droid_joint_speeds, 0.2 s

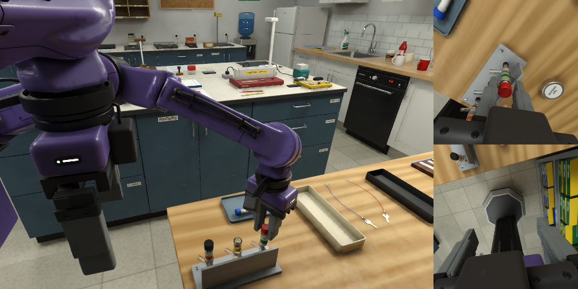R joints 143 34 73 114 101 107 -142, 351 -74 336, 0 0 -100, 0 -100 0, 94. L joints 116 -9 23 51 4 -79 78, 629 60 117, 0 0 -100, 50 -87 0, 26. Torso joints 768. Camera 418 -308 544, 22 86 -47, 97 -25 0

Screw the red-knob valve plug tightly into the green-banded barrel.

[0.00, -0.01, 0.00, 0.00, 0.00, 0.00, 0.00, 0.00, -0.01, 0.00, 0.00, -0.01, 0.00, 0.00, 0.01, 0.79, 0.000]
